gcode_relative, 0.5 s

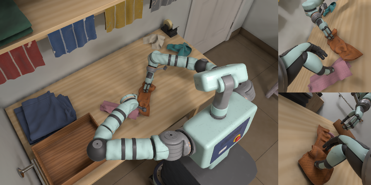R 529 -3 831, -7 13 -99, -49 86 15, 48, tips 13 10 104, 18 70 105, 3 71 105. L 445 171 906, 0 0 -100, -74 67 0, 37, tips 13 -14 104, 18 -64 105, 3 -64 105. Base. Camera -114 575 2052, 44 -35 -83, -60 -80 2

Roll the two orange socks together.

T1 G91 G1 X2.5 Y-4.0 Z22.1 A4.5 B2.5 C-1.4 S49.6
T1 M100 (thumb) -1.3 -2.4 -0.5
T2 G91 G1 X0.0 Y-0.4 Z0.1
